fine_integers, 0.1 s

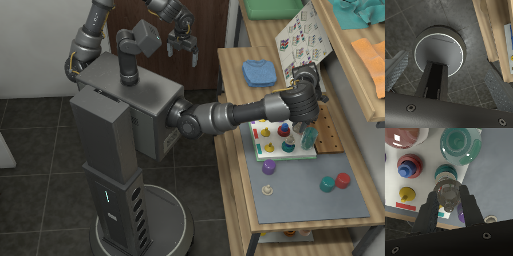R 397 -557 174, -1 -1 -100, -42 -91 1, 30. L 387 -10 286, 0 0 -100, 0 -100 0, 110. Base. Camera -781 -737 1458, 56 32 -76, 52 -85 2
39693,-55733,17405,30611,-6671,-70,3023,38665,-953,28614,-31409,1,0,11000,0,0,0

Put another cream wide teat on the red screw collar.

43355,-51862,18512,30699,-6619,7,2521,38667,-918,28607,-31421,1,9,11000,3,15,-1
